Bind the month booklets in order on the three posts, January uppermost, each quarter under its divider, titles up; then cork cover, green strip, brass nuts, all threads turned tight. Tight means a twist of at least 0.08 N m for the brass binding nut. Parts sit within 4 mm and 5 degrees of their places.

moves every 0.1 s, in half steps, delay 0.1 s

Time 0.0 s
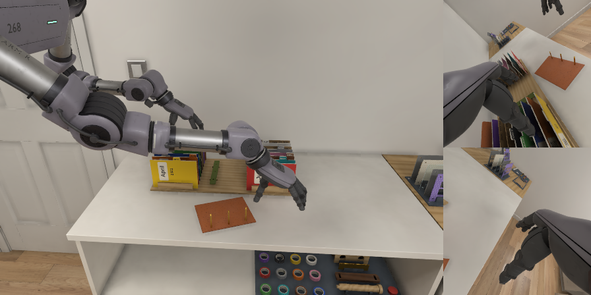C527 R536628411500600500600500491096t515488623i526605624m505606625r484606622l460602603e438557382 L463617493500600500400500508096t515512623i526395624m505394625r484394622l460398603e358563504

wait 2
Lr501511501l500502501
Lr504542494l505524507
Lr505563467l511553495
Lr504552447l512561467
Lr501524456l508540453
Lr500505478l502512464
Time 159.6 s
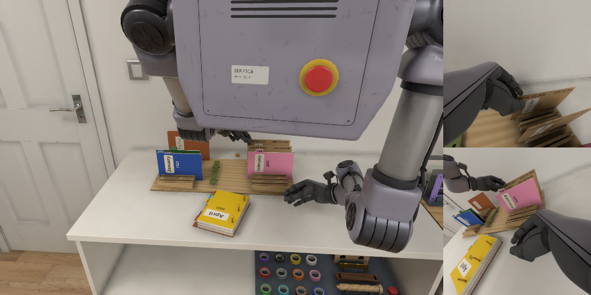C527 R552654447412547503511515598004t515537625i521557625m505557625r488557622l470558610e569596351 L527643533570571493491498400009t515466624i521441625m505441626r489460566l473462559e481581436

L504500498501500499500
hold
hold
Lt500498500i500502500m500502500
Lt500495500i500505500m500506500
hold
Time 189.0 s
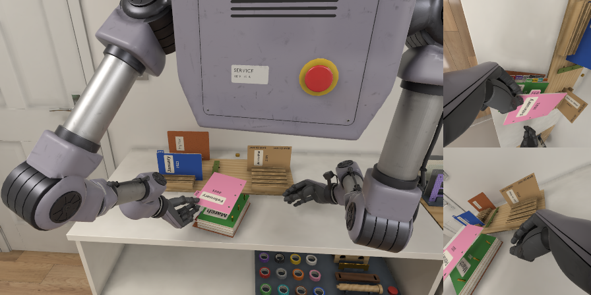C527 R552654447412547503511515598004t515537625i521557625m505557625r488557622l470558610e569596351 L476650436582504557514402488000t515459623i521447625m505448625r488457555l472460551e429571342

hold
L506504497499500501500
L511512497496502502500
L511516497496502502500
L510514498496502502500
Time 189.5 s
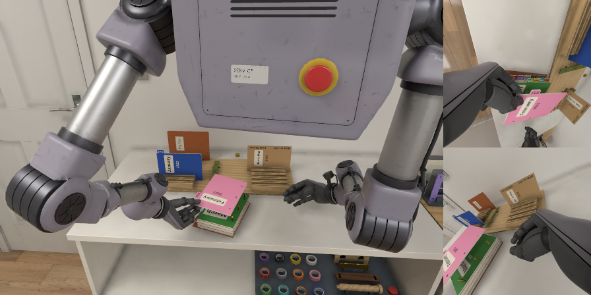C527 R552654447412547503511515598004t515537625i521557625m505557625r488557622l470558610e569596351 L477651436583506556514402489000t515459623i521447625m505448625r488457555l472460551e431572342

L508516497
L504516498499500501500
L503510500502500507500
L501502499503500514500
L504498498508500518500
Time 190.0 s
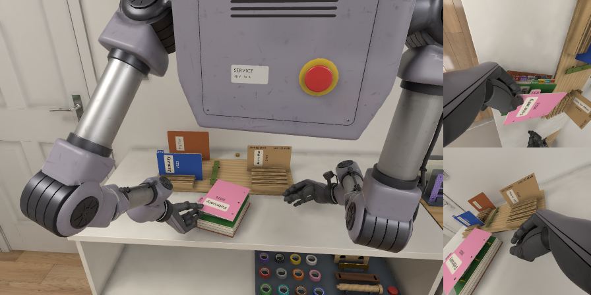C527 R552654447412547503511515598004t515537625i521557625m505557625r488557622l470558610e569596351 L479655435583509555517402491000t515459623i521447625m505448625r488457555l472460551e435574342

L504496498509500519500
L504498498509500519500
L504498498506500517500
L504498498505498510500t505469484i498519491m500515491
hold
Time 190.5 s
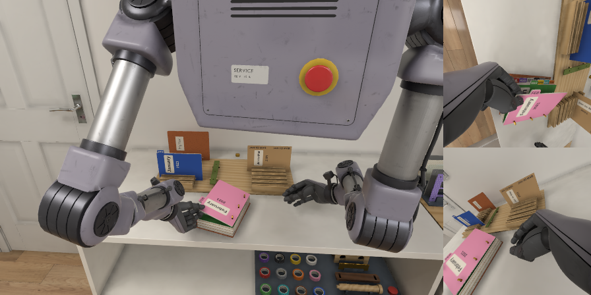C527 R552654447412547503511515598004t515537625i521557625m505557625r488557622l470558610e569596351 L480655435580520556535408484000t515459623i521447625m505448625r488457555l472460551e446575336

hold
L500500500500500500500t504476489i499514493m500511494
Lt501491497i500505498m500504498
Lt500500499i500499500m500499500
Lt500501500
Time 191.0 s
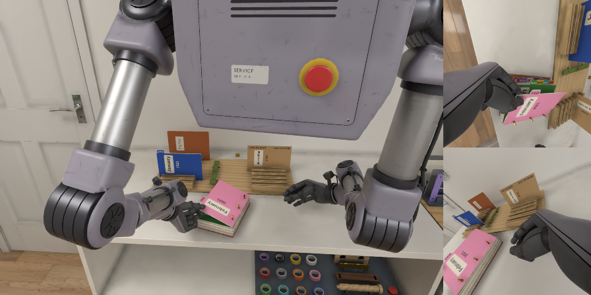C527 R552654447412547503511515598004t515537625i521557625m505557625r488557622l470558610e569596351 L480655435580521556535408484000t515460624i521446625m505447625r488457555l472460551e447575336

Li500499500m500499500
Li500499500m500499500
Lt500502500i500497500m500497500
Li500497500m500497500
hold
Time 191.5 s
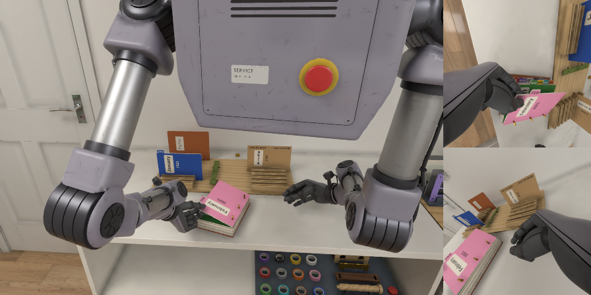C527 R552654447412547503511515598004t515537625i521557625m505557625r488557622l470558610e569596351 L480655435580521556535408484004t515462624i521443625m505444625r488457555l472460551e447575336

hold
hold
Li500501500
hold
hold
L499500499
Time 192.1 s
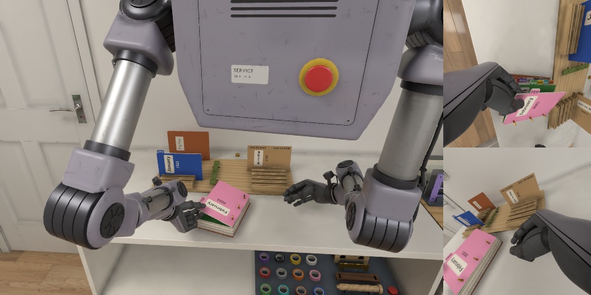C527 R552654447412547503511515598004t515537625i521557625m505557625r488557622l470558610e569596351 L480655435580521556535408484006t515463624i521441625m505442625r488457555l472460551e447575336

L488500492
L477500484
L466498477
L464492477501502501500
L470482486505508507500r500501501l500500501
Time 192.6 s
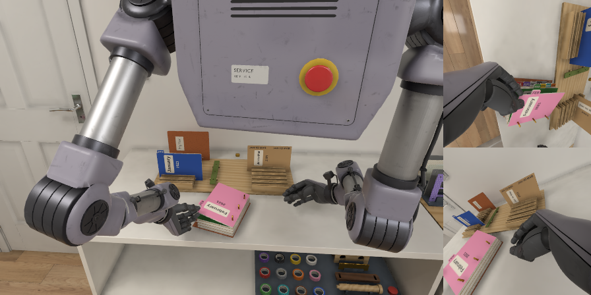C527 R552654447412547503511515598004t515537625i521557625m505557625r488557622l470558610e569596351 L475654431580521556535408484006t515463624i521442625m505442625r488457555l472460551e441572335

L476474500508514512500t500501500m500499500r500501505l500501504
L477470517509520517500i500499500r500501506
L473468529512524519500r500500506l500501505
L466470540514526521500t500501501r500501505l500501504
L464472545515526522500r500501504l500501504
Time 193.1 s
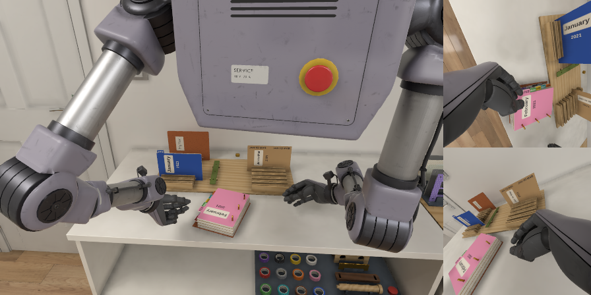C527 R552654447412547503511515598004t515537625i521557625m505557625r488557622l470558610e569596351 L467647434585528544544416469008t515464624i521441625m505442625r488458562l473461556e429566337

L461474551515524522500r500502503
L463476553515524519500r500501502
L460478555515524519500
L457478558515526522500
L459480560515526522500
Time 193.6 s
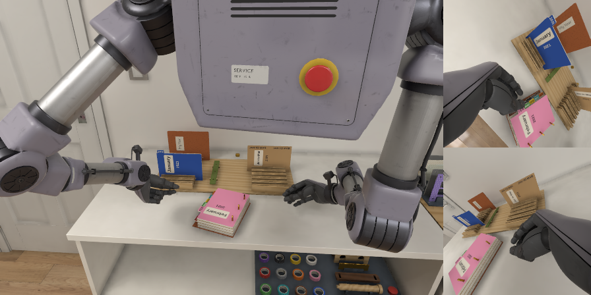C527 R552654447412547503511515598004t515537625i521557625m505557625r488557622l470558610e569596351 L456641447587541527549431447009t515465625i522441625m505442625r489460566l473462559e411561351

L460480561515524522500
L459482563514524521500
L459484563514524521500
L459484563515524522500
L462484562515524522500
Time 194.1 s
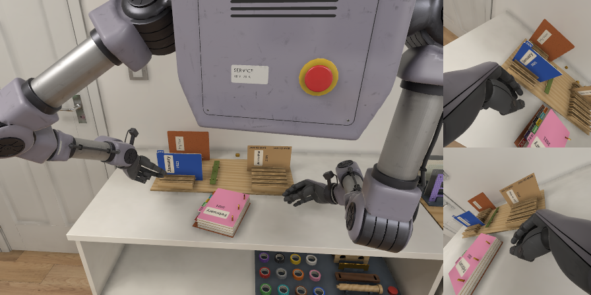C527 R552654447412547503511515598004t515537625i521557625m505557625r488557622l470558610e569596351 L445636464582555513546449427009t515465625i522441625m505442625r489460566l473462559e398554370

L462486562512526522500
L463488561512526522500
L464488562515524522500
L467492559515524522500
L467494559515526522500
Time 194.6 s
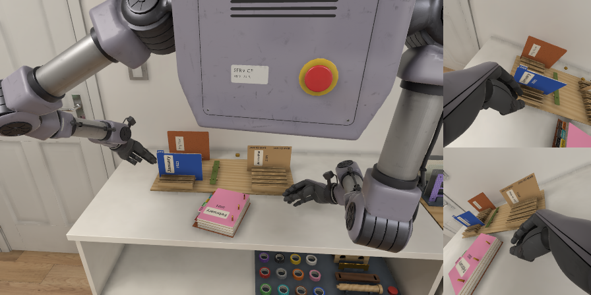C527 R552654447412547503511515598004t515537625i521557625m505557625r488557622l470558610e569596351 L434633480571570503535469412009t515465625i522441625m505442625r489460566l473462559e394550385

L468494558514526521500
L471496558514526523500
L474498555514524523500
L478502550515524522500
L481504548515526522500
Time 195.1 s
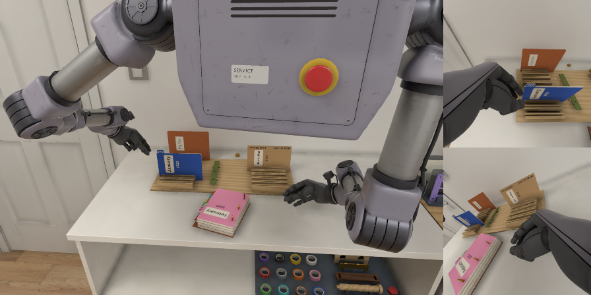C527 R552654447412547503511515598004t515537625i521557625m505557625r488557622l470558610e569596351 L425633495555583498517486403009t515465625i522441625m505442625r489460566l473462559e399557396

L488508543514526523500
L496512537514526523500
L504516525512522519500
L511518515511518515500
L516518506509512511500
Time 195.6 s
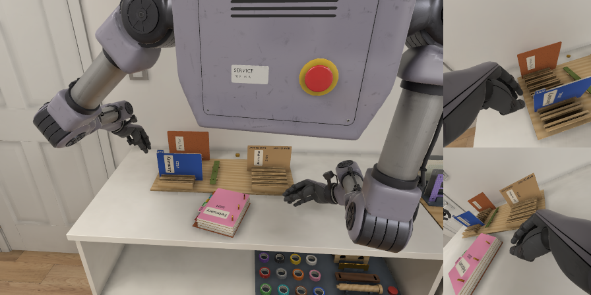C527 R552654447412547503511515598004t515537625i521557625m505557625r488557622l470558610e569596351 L423636505538593498496499400009t515465625i522441625m505442625r489460566l473462559e407566404

L517516502505506507500
L511510500
hold
hold
hold
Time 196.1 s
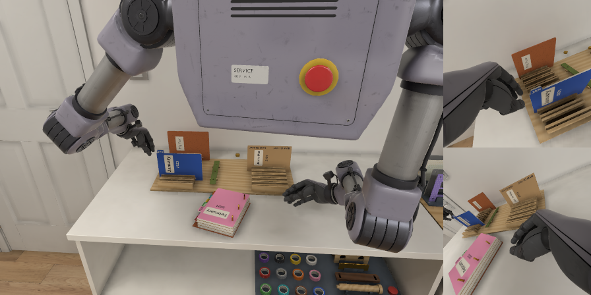C527 R552654447412547503511515598004t515537625i521557625m505557625r488557622l470558610e569596351 L426639506534594499491502400009t515465625i522441625m505442625r489460566l473462559e411570404

L507502501
L513504501497502500500
L518506501
L518506501
L524508498
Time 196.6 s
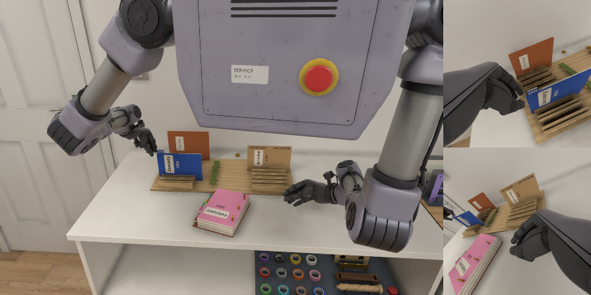C527 R552654447412547503511515598004t515537625i521557625m505557625r488557622l470558610e569596351 L429640506534594497490501400009t515465625i522441625m505442625r489460566l473462559e413573404

L530508497
L530508497
L523506499
L511502500
hold
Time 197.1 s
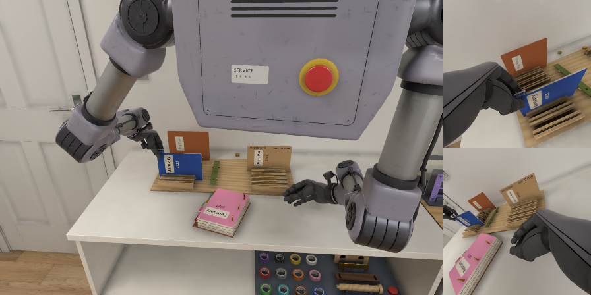C527 R552654447412547503511515598004t515537625i521557625m505557625r488557622l470558610e569596351 L435642505534594497490501400009t515465625i522441625m505442625r489460566l473462559e417576403

hold
hold
Lt500495500i500504500m500503500
Lt500494500i499505500m500505500
Lt500494500i499506500
Lt500495500i499506500m500505500
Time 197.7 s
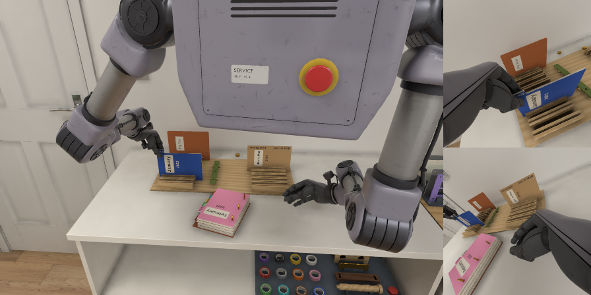C527 R552654447412547503511515598004t515537625i521557625m505557625r488557622l470558610e569596351 L435642505534594497490501400002t515461625i521444626m505445625r489460566l473462559e417576403

Lt501492497i500504498m500503498
Lt503478491i499510495m500508495r500500498l500500498
L501496499t505466482i499515492m500514491r500500497
L500488500t505464480i499518491m500516491l500500497
L500470500i498519491r500500497
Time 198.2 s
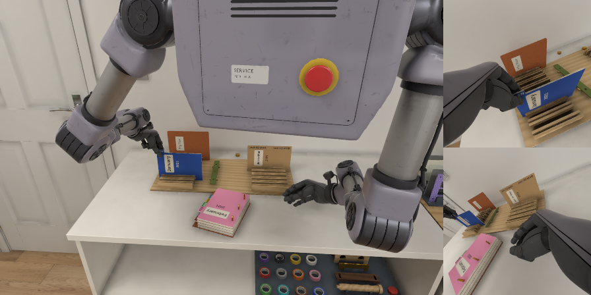C527 R552654447412547503511515598004t515537625i521557625m505557625r488557622l470558610e569596351 L436641505534594497490501400000t514458624i521446625m505446625r489460564l473462557e417576403

L500448500t506466481r500500497l500500498
L500440497496496496500l500500498
L503448494487490491500r500500497l500500498
L509460487480486487500
L515478475477484484500r500499497l500499498
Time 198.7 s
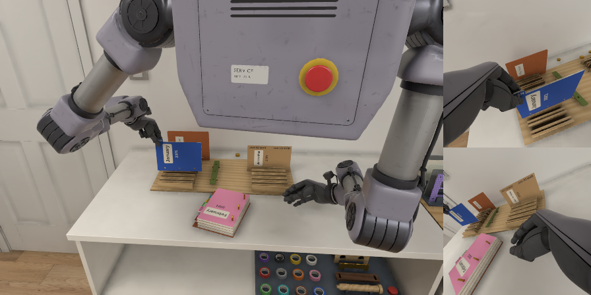C527 R552654447412547503511515598004t515537625i521557625m505557625r488557622l470558610e569596351 L436628504538592494495495400000t514458624i521446625m505446625r489460560l473462554e409569402

L518492465475482483500
L522500458474480481500
L525504455474480481500m500516491r500499499l500499498
L528506452474480481500
L529508448474480481500
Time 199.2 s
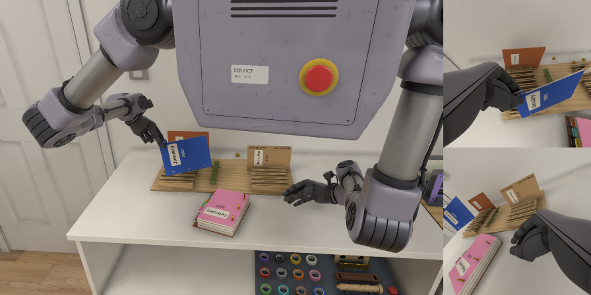C527 R552654447412547503511515598004t515537625i521557625m505557625r488557622l470558610e569596351 L443626493555582481510471405000t514458624i521446625m505446625r488459557l472461552e404564399

L530510446474482481500r500499499l500499499
L532512445475482483500
L532512445475480483500
L532514442474480481500
L532516442474482481500
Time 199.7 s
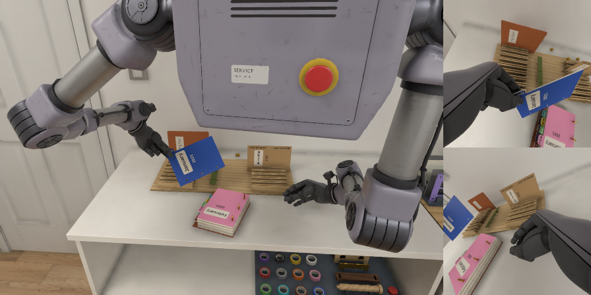C527 R552654447412547503511515598004t515537625i521557625m505557625r488557622l470558610e569596351 L453629476573564475521445420000t514458624i521446625m505446625r488457556l472460550e401561391

L532518442475482483500
L533520441474480481500
L533522438474480481500
L533522441475482483500
L532522445475482483500
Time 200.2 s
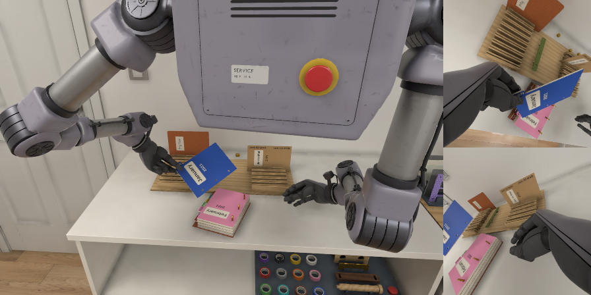C527 R552654447412547503511515598004t515537625i521557625m505557625r488557622l470558610e569596351 L462634461585546477523426437000t514458624i521446625m505446625r488457556l472460550e401561384

L532524445474480481500
L530526444474480481500
L529528445475482483500
L528528449475482483500
L525530455475482483500
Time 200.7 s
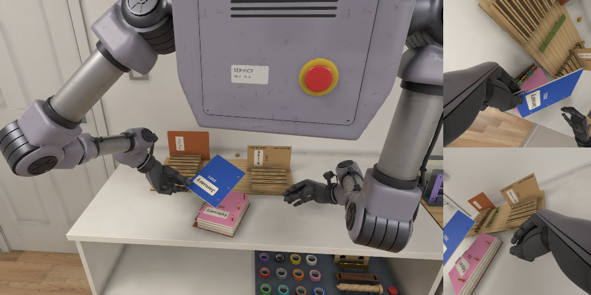C527 R552654447412547503511515598004t515537625i521557625m505557625r488557622l470558610e569596351 L471640447595526485518410461000t514458624i521446625m505446625r488457556l472460550e406566374

L521530459475482483500
L517528467478484485500
L512526478481486488500
L507522490486490492500
L503516494491494495500
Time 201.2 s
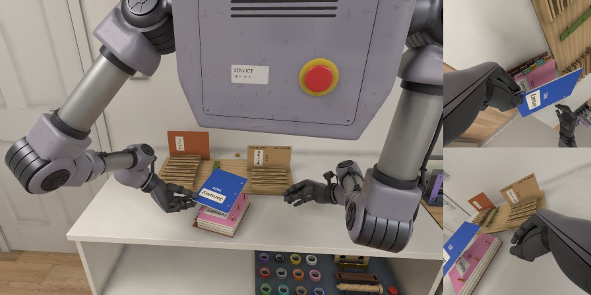C527 R552654447412547503511515598004t515537625i521557625m505557625r488557622l470558610e569596351 L476647438599510496509402483000t514458624i521446625m505446625r488457556l472460550e413571367

L500512497496498496500
L500510500
L500504503500500500500
L500500500
hold
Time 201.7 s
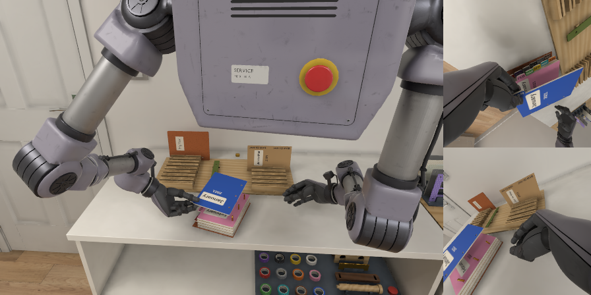C527 R552654447412547503511515598004t515537625i521557625m505557625r488557622l470558610e569596351 L476649438600508498508401486000t514458624i521446625m505446625r488457556l472460550e416574367

hold
L504506498499500501500
L508512497494500503500t507467482i498520490
L511514497493500502500
L511512497494500503500
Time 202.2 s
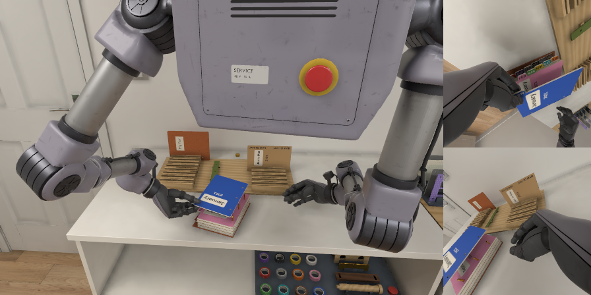C527 R552654447412547503511515598004t515537625i521557625m505557625r488557622l470558610e569596351 L477651438600509498509401489000t515458624i521446625m505446624r488457556l472460550e417575367

L508514497
L506514500497500503500
L503510500500500506500
L501504499503502511500
L503500497506500517500
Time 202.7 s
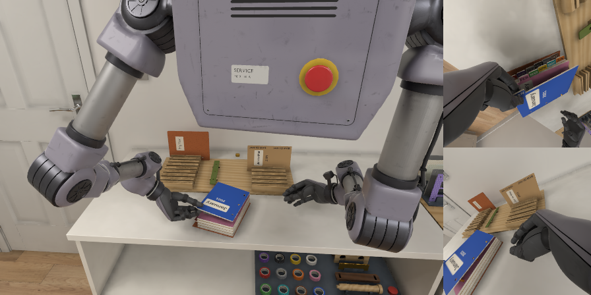C527 R552654447412547503511515598004t515537625i521557625m505557625r488557622l470558610e569596351 L479654437599514497513401490000t515458624i521446625m505447624r488457556l472460550e422578366

L504498498508500518500
L504496498508500515500
L503498500505500510500
L501500499503498506500
hold
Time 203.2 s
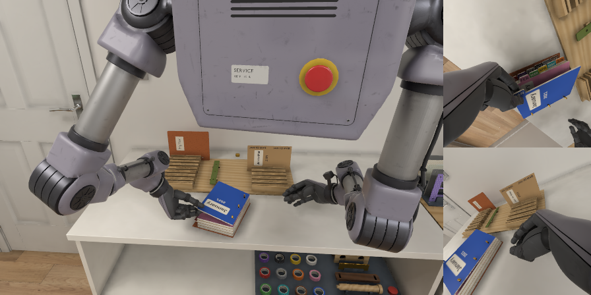C527 R552654447412547503511515598004t515537625i521557625m505557625r488557622l470558610e569596351 L479654437596526498526405485000t515458624i521446625m505447624r488457556l472460550e425579361

L500500500500500500500
hold
Lt504474487i499516493m500511494
L500500500501500501500t501491497i500505498m500504498
Lt500501500i500499500m500499500
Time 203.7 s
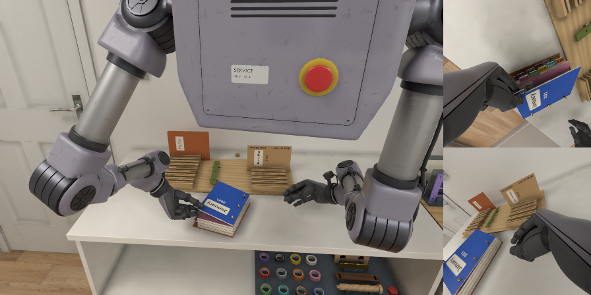C527 R552654447412547503511515598004t515537625i521557625m505557625r488557622l470558610e569596351 L479654437596527499526405485000t515458624i521446625m505447624r488457556l472460550e426579360

L501500499504502501500
Li500499500m500499500
L503500500504500501500t500500499
L500500500504500501500t500502500i500498500m500497500
L487500499t500504499i500496499m500496499
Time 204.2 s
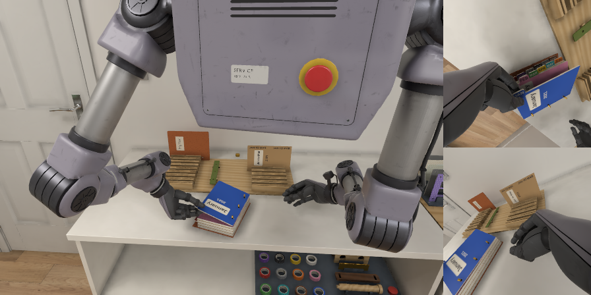C527 R552654447412547503511515598004t515537625i521557625m505557625r488557622l470558610e569596351 L479654437596528499528406481002t515461624i521443626m505444625r488457556l472460550e427579359

L472498501t500504500i500496500
L460496502i500498500m500499500
L456494503501500501500t500501500
L471488514509504502500m500502500
L496484528516510504500t500501500i500501500m500501500r500501502l500501501
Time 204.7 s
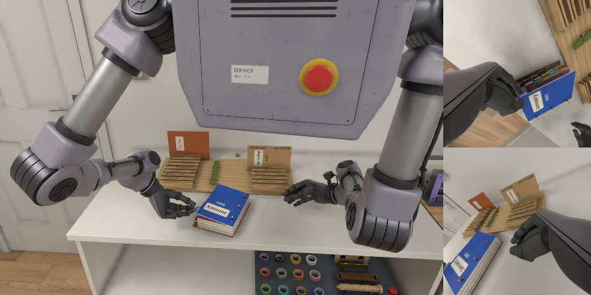C527 R552654447412547503511515598004t515537625i521557625m505557625r488557622l470558610e569596351 L471653437596529499528406479009t515464624i522439626m505441624r488457556l472460550e418574362

L519482547523514505500i500501500r500501505l500501504
L530482562530516506500i500501500m500499501r500501505l500501505
L536482574533518506500r500501506l500501505
L542484579531518507500r500501505l500501504
L544484582531518507500r500501504l500501504
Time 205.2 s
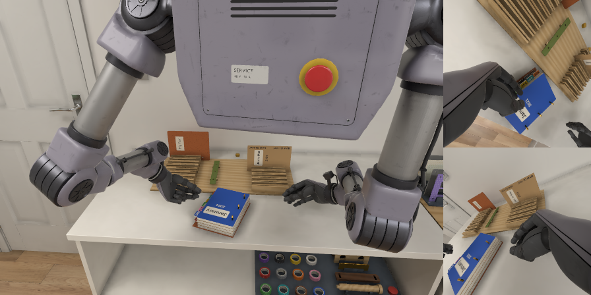C527 R552654447412547503511515598004t515537625i521557625m505557625r488557622l470558610e569596351 L477649453593535493528416453009t515465624i522441626m505442625r489459562l473461556e422579367

L546484583531518507500r500501503l500501503
L546484583530518506500
L547484584530518506500r500500501
L546484583531516507500
L547484584531516507500
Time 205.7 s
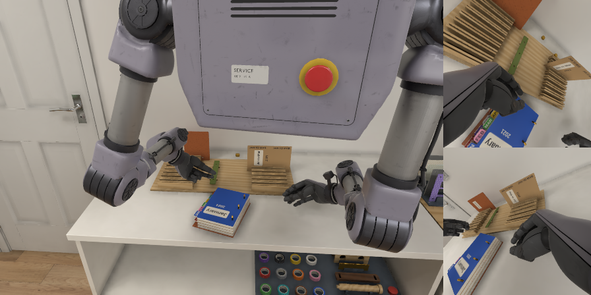C527 R552654447412547503511515598004t515537625i521557625m505557625r488557622l470558610e569596351 L489645476589544488522436427009t515465624i522441626m505441625r489460566l473462559e439590381

L547486584531518507500
L546486583530518509500
L546486580530516509500
L547486579531516507500
L546488575531516507500
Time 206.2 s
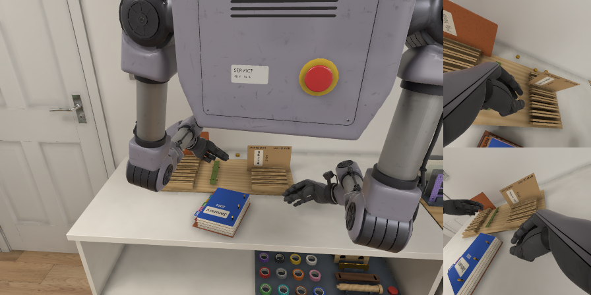C527 R552654447412547503511515598004t515537625i521557625m505557625r488557622l470558610e569596351 L502641498584553487511461408009t515465624i522441626m505441625r489460566l473462559e455594399

L543490572531518507500
L541492565530518506500
L539492558530516506500
L530496541527514506500
L521500527524512506500
